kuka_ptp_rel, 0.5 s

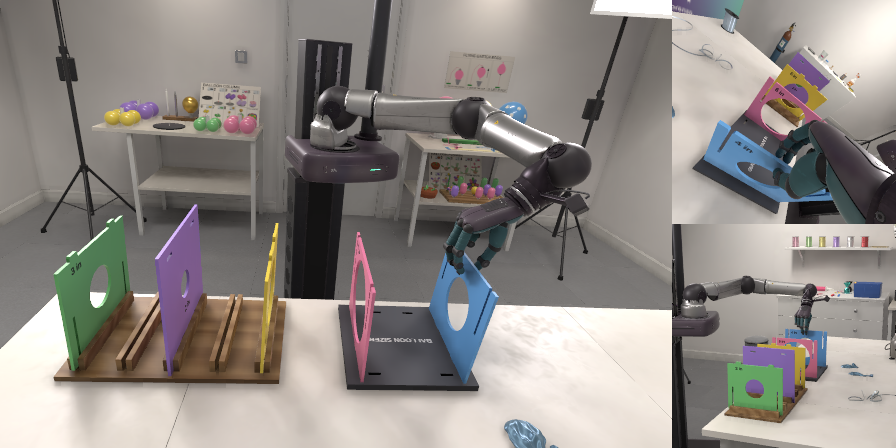R joints -52 87 -84 62 42 91 97, 600 83 942, -2 -10 -99, -27 -96 11, 13, tips 15 34 123, 23 63 125, 6 62 124, -10 40 66, -22 39 59. Torso joints 727. Base. Camera 1116 -378 1283, -86 33 -40, 32 94 8

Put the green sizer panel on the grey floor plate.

PTP_REL {A1 -0.04, A2 -0.19, A3 0.11, A4 1.44, A5 -0.22, A6 -1.04, A7 -0.92}
GRIP(0.0)
SET_thumb({thumb_x -0.3, thumb_y -0.3, thumb_z 0.9})
SET_index({index_x -0.2, index_y -1.0, index_z 0.8})
SET_middle({middle_x 0.7, middle_y -1.6, middle_z 0.2})
SET_ring({ring_x 0.0, ring_y 0.0, ring_z -2.5})
SET_little({little_x 0.2, little_y -0.2, little_z -2.0})
